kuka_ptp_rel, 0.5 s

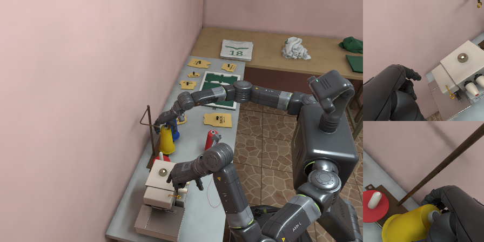R joints 89 17 -82 54 -113 60 -152, 698 -95 154, 0 0 -100, 97 22 0, 71, tips 15 4 124, 21 90 126, 4 90 126, -12 90 122, -27 88 109. L joints 81 54 -36 103 66 -106 33, 493 325 346, 0 0 -100, -100 0 0, 72, tips 15 12 123, 15 -105 124, 6 -43 74, -10 -40 66, -21 -39 59. Torso joints 275. Base. Camera 362 848 1127, 19 -72 -67, -97 -25 -1

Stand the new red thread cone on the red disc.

R: PTP_REL {A1 4.86, A2 0.60, A3 1.33, A4 1.36, A5 2.46, A6 5.13, A7 -0.55}
R: GRIP(76.7)
R: SET_thumb({thumb_x 0.0, thumb_y -3.2, thumb_z 0.0})
R: SET_index({index_x 0.2, index_y 2.9, index_z -0.1})
R: SET_middle({middle_x 0.0, middle_y 3.2, middle_z 0.0})
R: SET_ring({ring_x -0.1, ring_y 3.6, ring_z 0.0})
R: SET_little({little_x -0.8, little_y 3.4, little_z -0.9})
L: PTP_REL {A1 -0.01, A2 0.05, A3 0.03, A4 0.08, A5 0.04, A6 -0.02, A7 0.04}
L: GRIP(71.8)
